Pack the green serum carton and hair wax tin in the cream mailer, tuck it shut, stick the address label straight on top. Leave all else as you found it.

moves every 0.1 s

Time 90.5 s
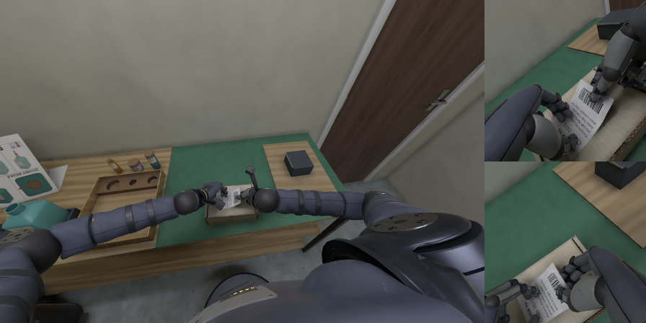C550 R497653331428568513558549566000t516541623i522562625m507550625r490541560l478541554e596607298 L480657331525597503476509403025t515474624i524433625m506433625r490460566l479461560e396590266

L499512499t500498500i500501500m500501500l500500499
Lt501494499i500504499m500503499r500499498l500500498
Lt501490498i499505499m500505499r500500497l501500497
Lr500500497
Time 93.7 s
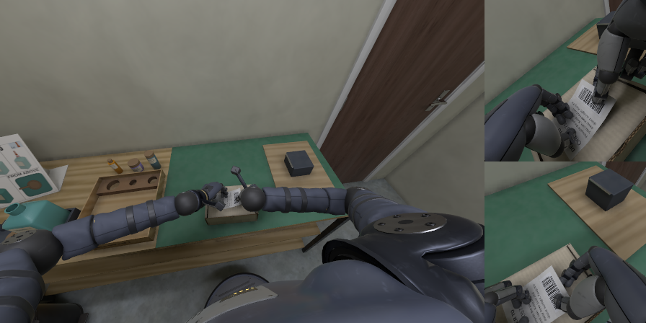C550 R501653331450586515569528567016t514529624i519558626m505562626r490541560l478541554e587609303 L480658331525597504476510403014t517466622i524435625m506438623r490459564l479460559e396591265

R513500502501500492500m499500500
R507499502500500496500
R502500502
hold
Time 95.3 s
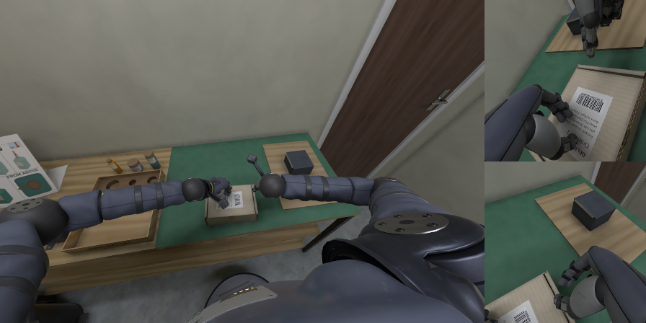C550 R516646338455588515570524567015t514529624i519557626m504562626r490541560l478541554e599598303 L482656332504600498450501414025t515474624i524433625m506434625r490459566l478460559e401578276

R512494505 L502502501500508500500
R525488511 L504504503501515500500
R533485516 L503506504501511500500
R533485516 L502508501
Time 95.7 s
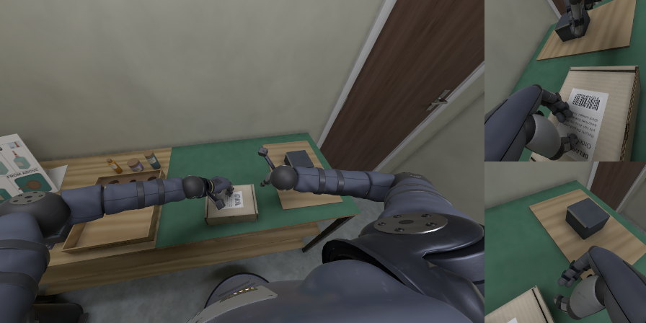C550 R527642343455588515570524567015t514529624i519557626m504562626r490541560l478541554e607591302 L483657333504600499438502422024t515474624i523434625m506435624r490459566l478460559e402575278

R528486514 L500506499
R520490510 L499505498m500498501
R511495506 L499500498m500498502
L501495497t501500501
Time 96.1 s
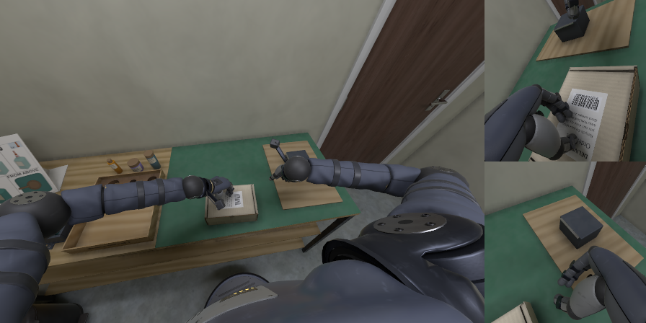C550 R534638347455588515570524567015t514529624i519557626m504562626r490541560l478541554e615581299 L483657333504600499438501422025t514473624i523433625m506433625r490459566l478460559e402575279

L506493493
L511494488
L512500486m500501499
L511506488
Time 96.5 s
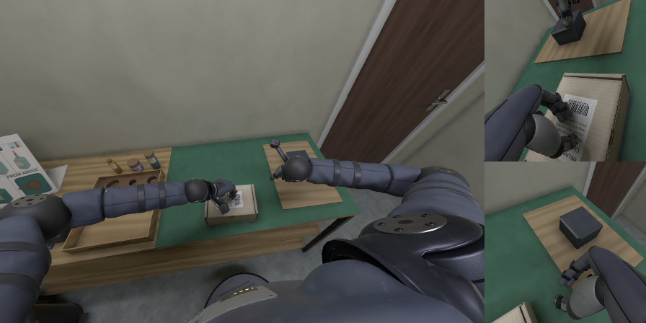C550 R534638347455588515570524567015t514529624i519557626m504562626r490541560l478541554e614581300 L487656328504600499438501421025t515473625i523433625m506433625r490459566l478460559e402577278

L506510494
R500500501 L502510498t500500499e504504501
L499506500e503500502
Le501501500
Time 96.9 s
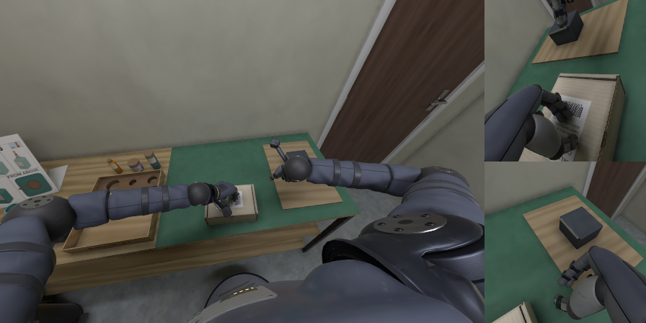C550 R534638347455588515570524567015t514529624i519557626m504562626r490541560l478541554e614581300 L488658328504600499438502422025t515474624i523433625m506434624r490459566l478460559e403579278

L500500500t500499500m500499501
L502495500t500498500m500498502
L511492501t500499500
L519493502
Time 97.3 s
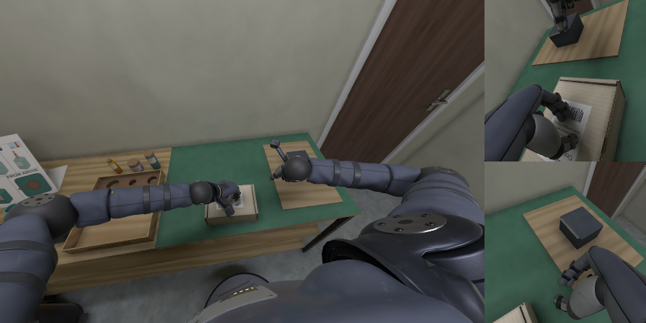C550 R534638347455588515570524567015t514529624i519557626m504562626r490541560l478541554e615581299 L492656328504600499438501422025t515473624i523433625m506432626r490459566l478460559e405578279

L522500502m500501499
L519506501m500501499
L510509501
L502509501
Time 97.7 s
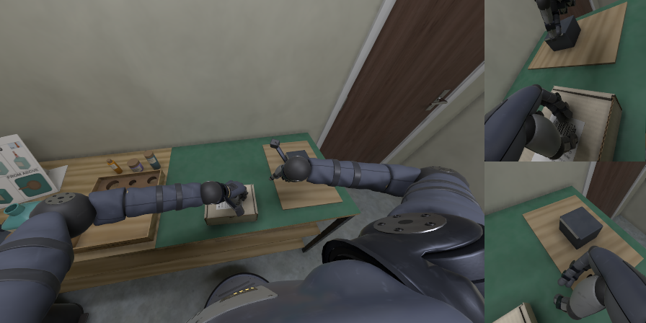C550 R534638347455588515570524567015t514529624i519557626m504562626r490541560l478541554e614581299 L498658328504600499438501422024t515473624i523433625m506434624r490459566l478460559e410581281

L499506500
L498505499
L498500500
L498495502m500498502
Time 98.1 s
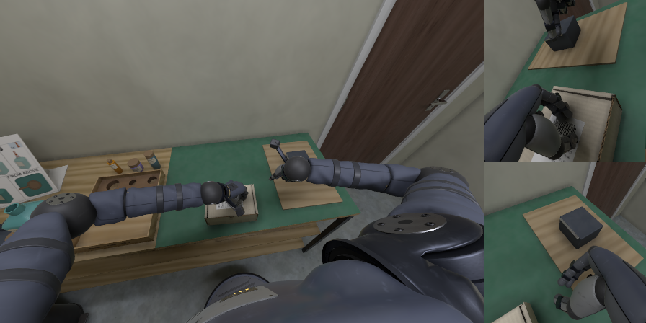C550 R534638347455588515570524567015t514529624i519557626m504562626r490541560l478541554e614581299 L498657328504600499438501422024t515473624i523433625m506433625r490459566l478460559e410581281

L498492508
L498493513
L498499513m500501499
L499505511m500501499
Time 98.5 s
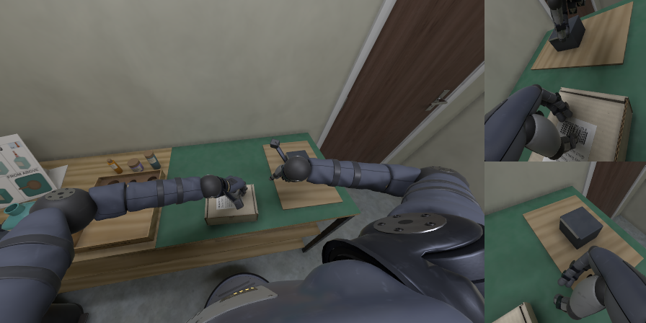C550 R534638347455588515570524567015t514529624i519557626m504562626r490541560l478541554e615582299 L497656333504600498438501422025t515473624i523433625m506433625r490459566l478460559e411579283

L500509507e506500503
L500509503
L499506500
hold
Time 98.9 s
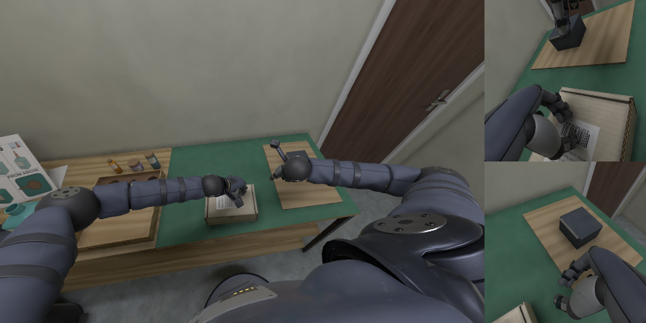C550 R534638347455588515570524567015t514529624i519557626m504562626r490541560l478541554e614582300 L497658335504600499438502422024t515473624i523433625m506435624r490459566l478460559e413579284

Lm500498502
Lm500498502
Lm500497502
hold
Rt501500500i504506499m502504499r500500502l500499502 L498504499t500505500i500495500m500490502
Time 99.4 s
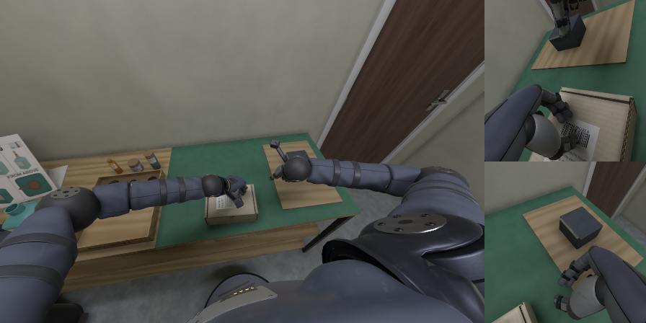C550 R534638347455588515570524567015t514529624i519557626m504562626r490541560l478541554e614582300 L497658335504600499438502422024t515473624i524433625m506435624r490459566l478460559e413579284

Rt501491500i504517500m502512500 L497493499t500516500i500487500m500480502
Rt501483500i504519500m502520500r500500502 L495480498t500528500i500479500m500469501
Rt500476500i502526500m500524500r500500502l500500502 L488472493t500528499i500475500m500469498
Rt500474500i501528500m500526500r500500502 L478473487t500524499i500475500m500476499
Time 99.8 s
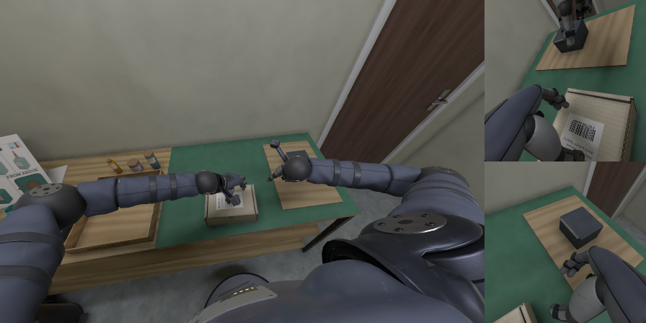C550 R534638346455588515570524567059t515509625i523583626m506585626r490541563l478540557e614581299 L493649332504600499438501421082t515501624i524408626m506401625r490459566l478460559e408575282

Rt500474498i501527498m500525499r500500502 L467477481t500515499i500483499m500487500
Ri500517498r500500502l501500502 L460481478i500491498m500496500e462480479
Ri500508498r500500502 L457483477e461478475
Rm500503500r500500502 L457484477i500497499
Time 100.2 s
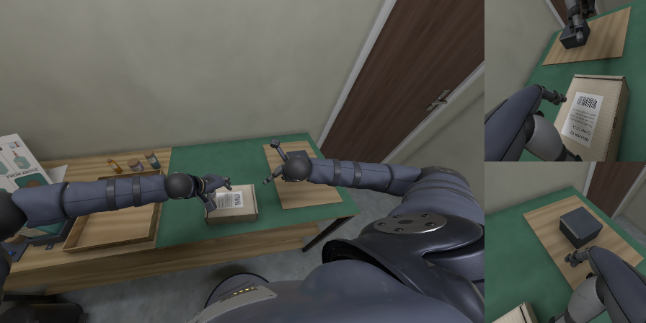C550 R534638347455588515570524567096t515488623i524605625m507606625r490541565l479540559e615581299 L477641324504600499438502421096t515512623i523398625m506394625r490459566l478460559e393566274

R500500500l500499501 L458484477
L459484476
L460484477
L462486479e476479466
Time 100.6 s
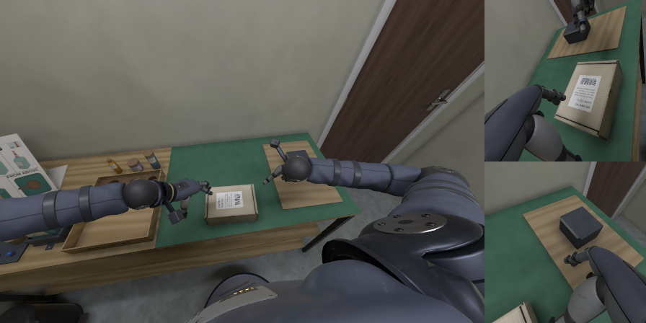C550 R534638347455588515570524567096t515488623i524603625m507607625r490541566l478539560e615581300 L459634314504600499438502421096t515512623i524394624m506394625r490459566l478460559e378559259

L471490484e483480474
Re500498501 L481493490e490487482
L491496495
hold
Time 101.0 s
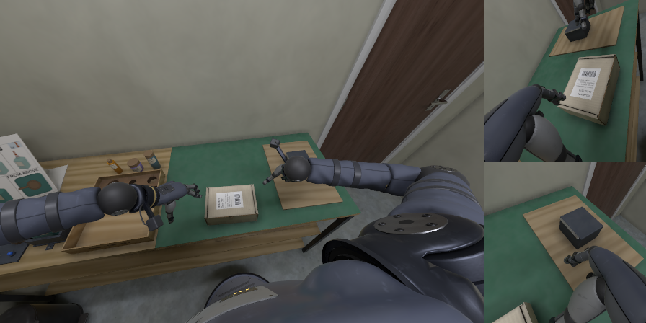C550 R534638347455588515570524567096t515488623i524603625m507607625r490541566l478539560e615581300 L452631310504600499438502422096t515512623i524394624m506394625r490459566l478460559e373553250

L500501500
hold
hold
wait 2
R500499499
